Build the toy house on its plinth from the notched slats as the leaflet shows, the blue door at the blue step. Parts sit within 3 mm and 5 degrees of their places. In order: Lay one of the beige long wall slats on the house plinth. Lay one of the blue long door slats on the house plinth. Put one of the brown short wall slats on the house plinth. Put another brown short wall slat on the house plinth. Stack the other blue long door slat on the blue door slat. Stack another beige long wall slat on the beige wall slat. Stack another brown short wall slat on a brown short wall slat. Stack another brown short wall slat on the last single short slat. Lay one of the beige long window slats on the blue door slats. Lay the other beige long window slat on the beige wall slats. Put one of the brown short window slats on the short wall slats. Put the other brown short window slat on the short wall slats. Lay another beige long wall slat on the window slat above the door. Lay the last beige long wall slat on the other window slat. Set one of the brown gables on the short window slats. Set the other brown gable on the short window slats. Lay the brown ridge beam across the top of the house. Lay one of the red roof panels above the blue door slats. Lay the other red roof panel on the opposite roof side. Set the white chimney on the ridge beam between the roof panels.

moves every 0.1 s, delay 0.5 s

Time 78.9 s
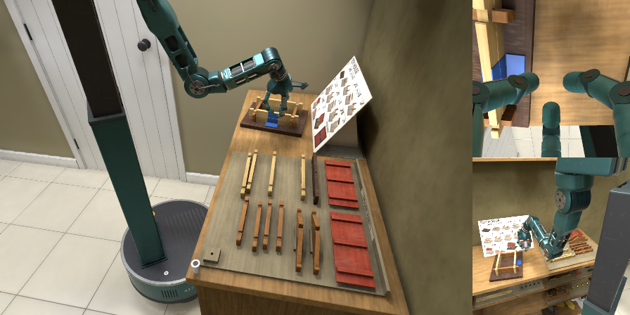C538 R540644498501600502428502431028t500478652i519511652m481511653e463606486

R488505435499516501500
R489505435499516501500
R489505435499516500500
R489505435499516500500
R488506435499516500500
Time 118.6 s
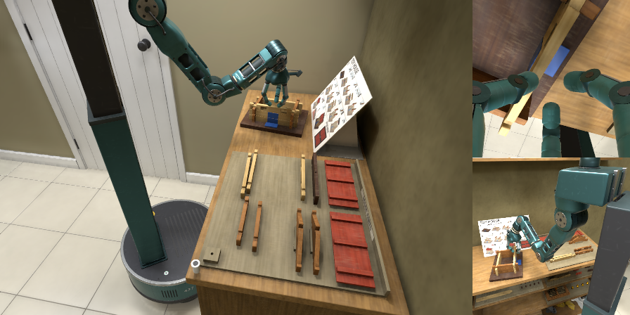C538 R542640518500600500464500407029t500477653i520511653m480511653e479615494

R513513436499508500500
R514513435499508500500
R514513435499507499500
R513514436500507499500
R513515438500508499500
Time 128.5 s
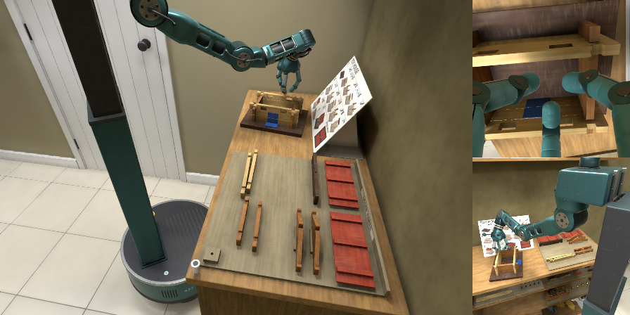C538 R559637541505600505553502415026t500478652i519511652m482511652e502593504

R506507432497513502500
R502508432497512503500
R499508433496511504500
R495508434497510505500
R492508433497509506500
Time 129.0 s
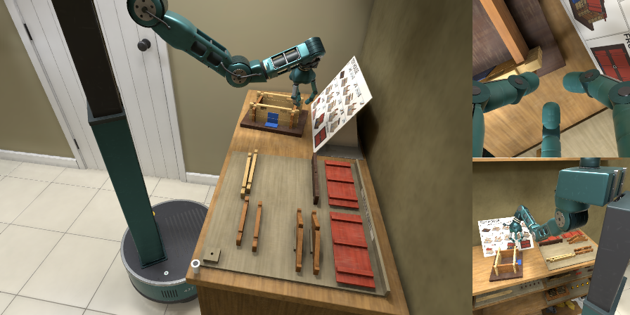C538 R567636507511599501524499403027t500478652i519511652m481511652e502595487

R488509433497510505500
R484508434497512502500
R480508436497514500500
R477508437497515499500
R474509438497514499500
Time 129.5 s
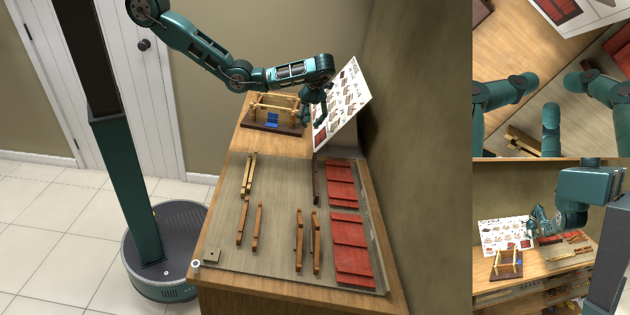C538 R567641472503600495505495400027t500478652i519511652m481511652e503591470

R471508439497514499500
R468508441497514499500
R464509443497515499500
R461509444497515499500
R458508447497514499500
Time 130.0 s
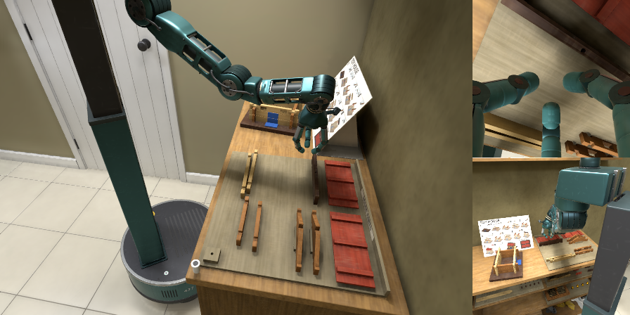C538 R558645438499600491482491402027t500478652i519511652m481511652e495593454

R456509449497514499500
R455511452497514498500
R457514460498512498500
R462515468498510499500
R473515478498508500500
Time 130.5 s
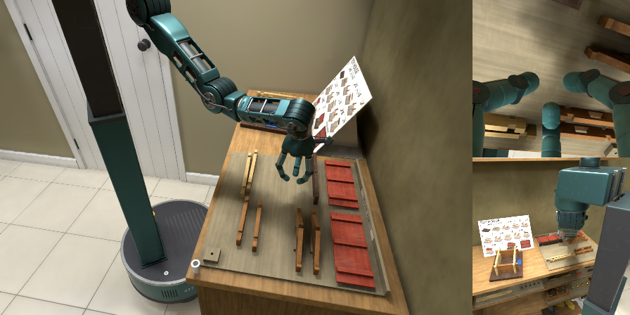C538 R540649408498599487457487410027t500478652i519511652m481511652e483597442

R483513486498505500500
R493508494
hold
R500500500500500500500
hold
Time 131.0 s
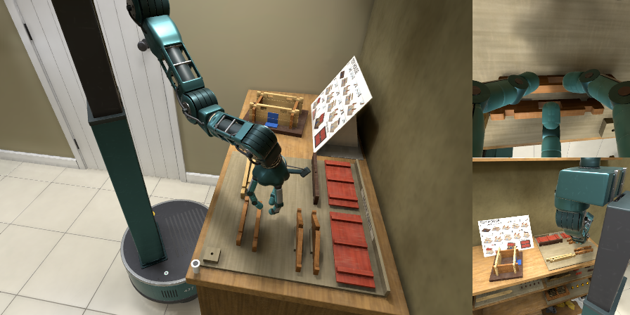C538 R518656386498599484439486422027t500478652i519511652m481511652e470600436

R500501501
R501506501
R501512502
R500515501
R500514501
R499511500
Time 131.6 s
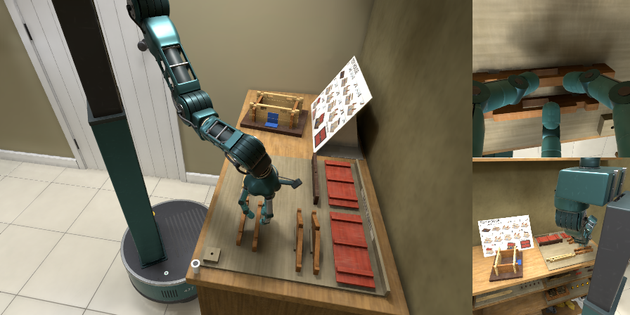C538 R516659384497598483436485424027t500478652i519511652m481511652e469601435

R499507500
hold
hold
R500500500
hold
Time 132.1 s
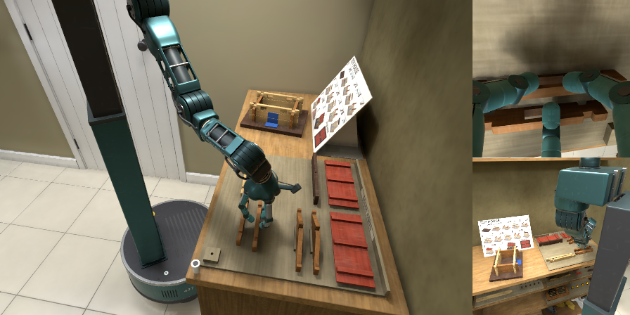C538 R516665384497599483437485424027t500478652i519511652m481511652e469601435

Rt500504500i497498500m504498500
Rm508495496
hold
Rm508496496
Rt500502500i497498500m508496496
Rt500503501i496498500
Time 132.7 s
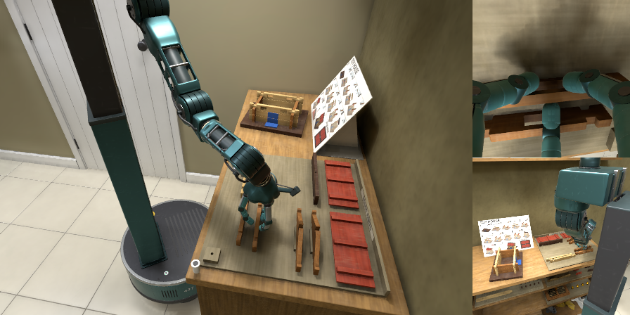C538 R516666384497598483436485424026t500479652i518511652m482510652e469601435

Rt500504500m507496496
Rt500505499i495497499
Ri495497498
Rt500504497i495497497
hold
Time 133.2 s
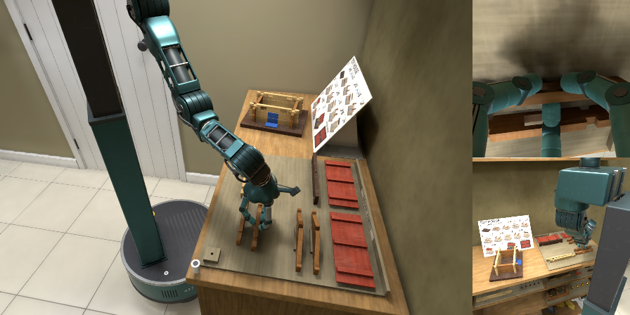C538 R516666384497598483436485424019t500481653i516509653m487508649e469601435

hold
hold
R500496501
R500492501
R500486500
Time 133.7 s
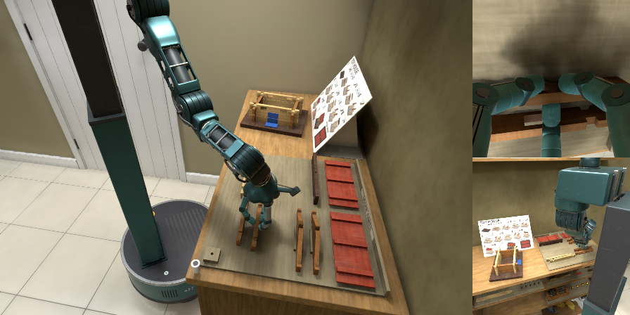C538 R516666384497598483436485424016t500483652i514508653m486508650e469601435

R500482500
R500481500
R500484500
R500490500
hold
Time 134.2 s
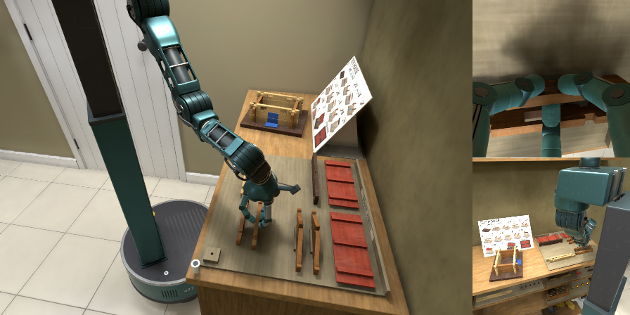C538 R516663384497598483437485424016t500484652i514508652m486508650e469601436

hold
hold
R503492509
R506485519500501500500
R512482535
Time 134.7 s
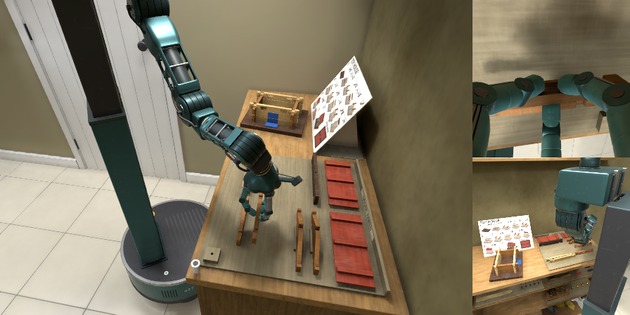C538 R516657384497598483436485424016t500484652i514508652m486508650e469601435

R517482547500502500500
R521484558499503499500
R522486563499503498500
R522489565500502499500
R523489565501502500500
R523489565
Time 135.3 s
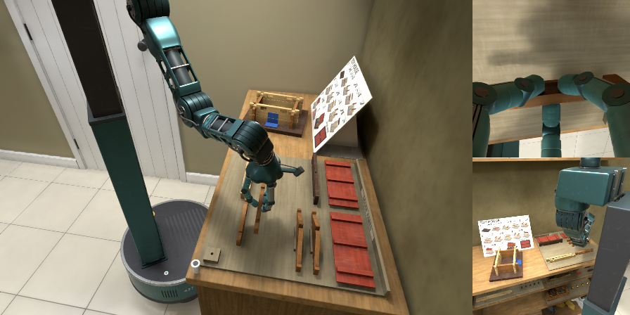C538 R519651394497598483436485425016t500484652i514508652m486508650e470607444

R523489565500501501500
R523488565500502501500
R523488565500502500500
R523488565500502499500
R523489565500502499500
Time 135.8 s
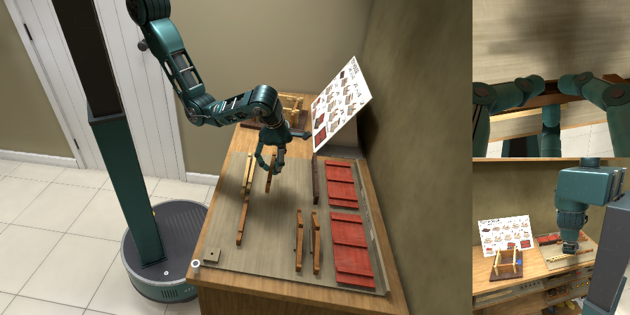C538 R530644427498598482432485428016t500484652i514508652m486508650e472615461

R523489565501502499500
R523488565501502499500
R523488565500502499500
R523489565
R523492565500502499500
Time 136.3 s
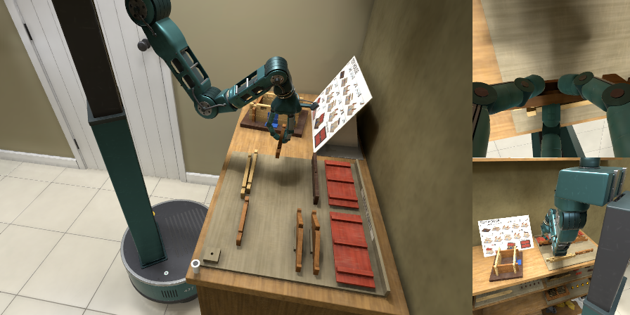C538 R542638461497598481430484430016t500484652i514508652m486508650e479615476

R523496566500502499500
R523501566500502499500
R523506564500502499500
R520511557
R517514548500501499500
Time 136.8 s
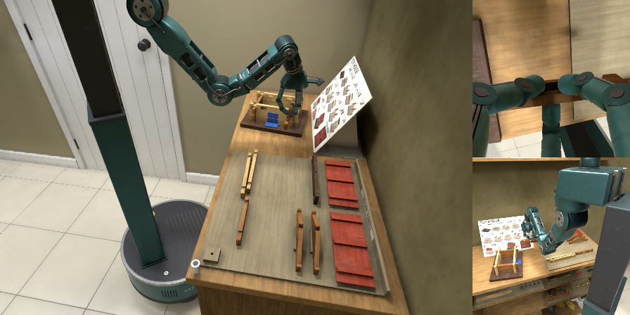C538 R553633494497598481428485433016t500484652i514508652m486508650e488609492

R512516534
R508514521501501499500
R504509509
hold
R500501499
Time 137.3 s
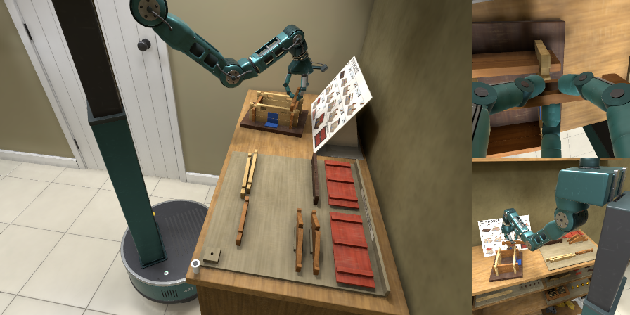C538 R564635526497598480425484436016t500484652i514508652m486508650e495600508

hold
hold
hold
R500503499
R500507500499500501500
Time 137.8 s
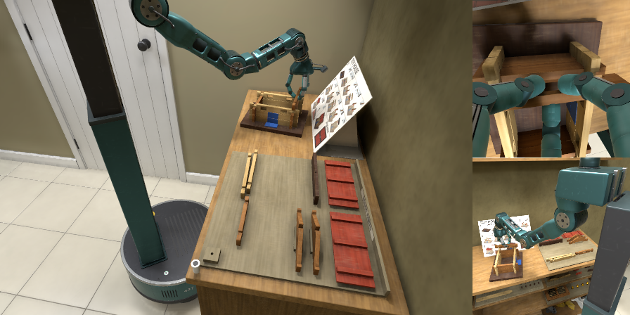C538 R567640534497598481424485436016t500484652i514508652m486508650e496597511

R500509500
R500507501
R500506500
R500505500
R500505500
R499505500
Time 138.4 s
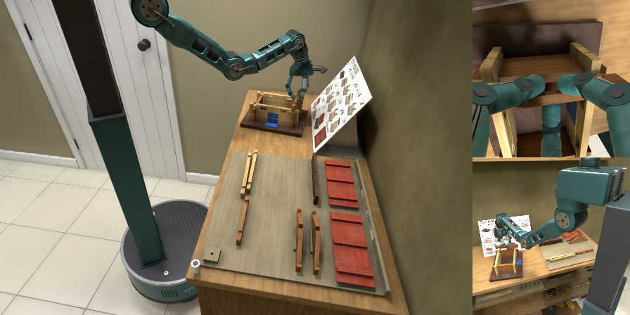C538 R567642534496598480424484436016t500484652i514508652m486508650e496597511

hold
R500502500
hold
hold
R500501500500500501500t500498501i501501500m506497497
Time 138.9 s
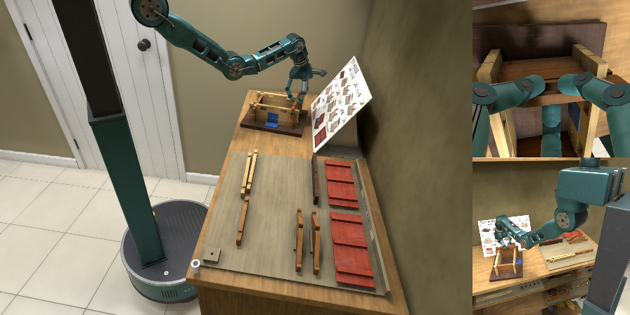C538 R567645534496598480424484436015t500484651i514508652m486508649e495598511

Rt500499500i501500500m502499499
Rm499500500
Rt500499500m499501500
Rt500498500i501501500m499501500
Rt500498500i502501500m499501500
R500500500t500498500
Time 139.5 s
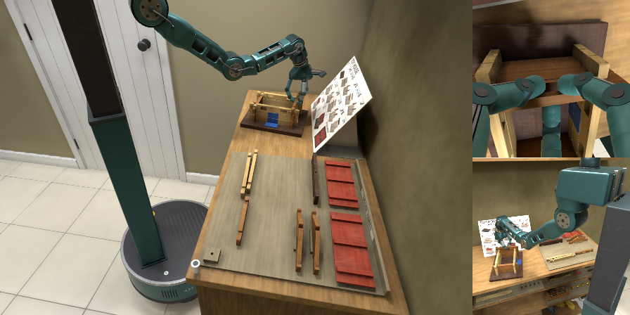C538 R567645534496598480425484436016t500484652i515508652m486508649e496598511

hold
R501498500
R501488499m501499500
R499477496t500499500i502501500
R491472483500501499500t500498500m499500501
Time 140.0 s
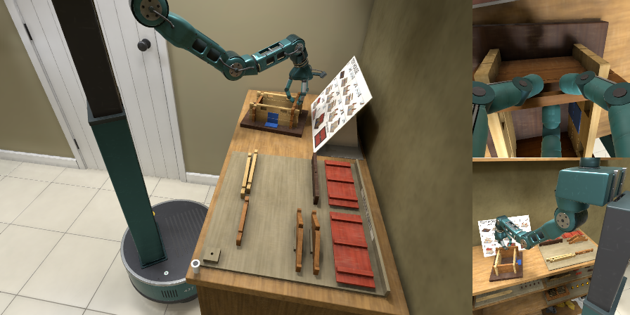C538 R567646534496598480425484436021t500482651i516509652m484509650e495598511

R481474466500502500500t500498501i502501500m498501502
R472479451500503500500t500498501m497502502
R468485444500503500500
R466494441500503500500
R466501440499504501500
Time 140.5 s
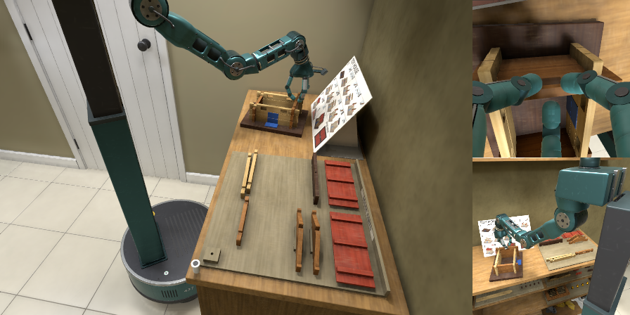C538 R567640533496598480425484436022t500480651i518510652m484509650e495598510

R465505440499504501500
R465505440499503501500
R465505440500503501500
R465506439500503500500
R465506439500504499500
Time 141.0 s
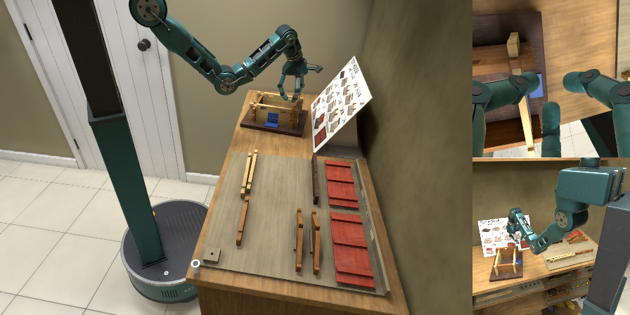C538 R552632507497598481421486440027t500478652i519511652m481511652e485611496

R465506440499504498500
R465506441499504497500
R466506441499505496500
R466505441499505496500
R465505441498505496500
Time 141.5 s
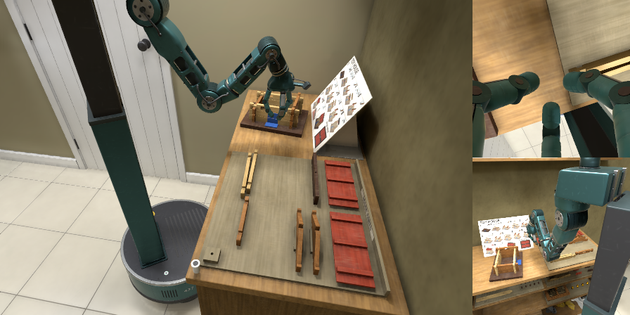C538 R535634476497598482418487445027t500478652i519511652m481511652e472620482

R465505441497505497500
R466506441497505498500
R467506442498505499500
R467507443498504500500
R471509448500502503500
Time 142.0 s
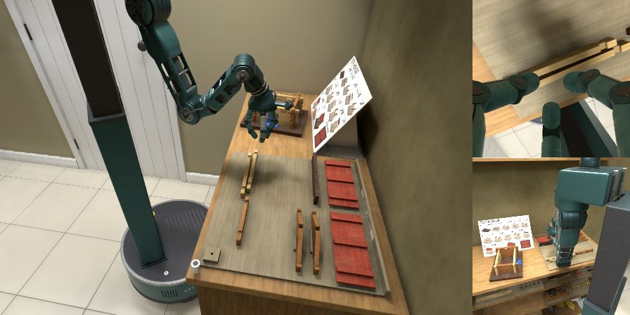C538 R517637445502598481413493452027t500478652i519511652m481511652e458624472

R475512456502500506500
R483513468503499507500
R490512480502498506500
R496508491501498504500
hold
